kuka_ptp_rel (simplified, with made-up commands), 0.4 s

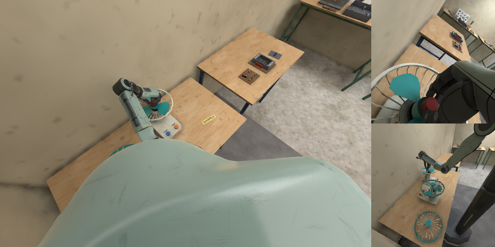R joints -7 27 82 -38 -102 75, 675 -52 231, 1 1 -100, 20 -98 0, 23, tips 20 35 149, 31 77 150, 8 76 150, -13 52 68. Torso joints 754. Base. Camera 89 -26 975, 42 -19 -89, -40 -92 0

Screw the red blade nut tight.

PTP_REL {A1 0.19, A2 -0.89, A3 1.49, A4 0.70, A5 1.37, A6 -3.27}
GRIP(25.1)
SET_thumb({thumb_x -0.9, thumb_y -17.4, thumb_z 3.5})
SET_index({index_x 1.0, index_y 8.0, index_z 2.0})
SET_middle({middle_x 0.0, middle_y 9.0, middle_z 3.0})
